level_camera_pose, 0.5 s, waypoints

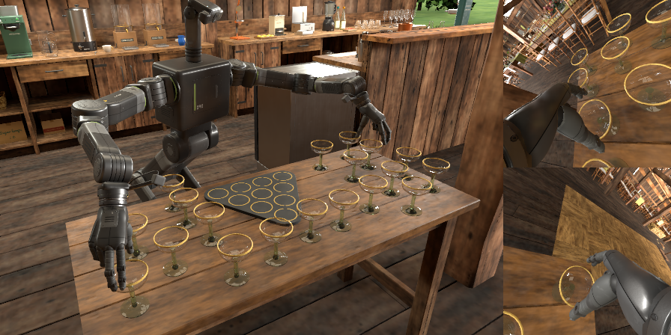R -297 554 650, 0 100 1, 8 1 -100, 96, tips 15 -12 123, 23 106 124, 6 106 125, -10 40 66, -21 39 59. L 476 552 1401, 0 100 0, -76 0 64, 96, tips 15 12 123, 23 -106 124, 6 -106 125, -10 -40 66, -21 -39 60. Base. Camera 1423, -1 43 90, 100 2 0
R426639413500600501508501400096t500500500i500500500m500500500r500500500l500500500 L619638600500600500424500564096t500500500i500500500m500500500r500500500l500500500 B500500500

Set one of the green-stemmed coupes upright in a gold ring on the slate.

R426638413500600500509500400096i499500500m499500500l500500501 L619638601500600500424500564096i499500500l500500501
